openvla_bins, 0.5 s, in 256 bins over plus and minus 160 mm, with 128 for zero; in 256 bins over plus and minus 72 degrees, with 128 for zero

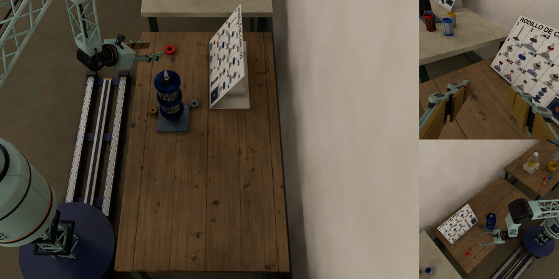R -262 -404 1893, 59 -25 77, 71 61 -35, 78. Base. Camera 1712, -1 -47 -88

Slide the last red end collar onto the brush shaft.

152 93 209 130 123 114 113 128 128 128
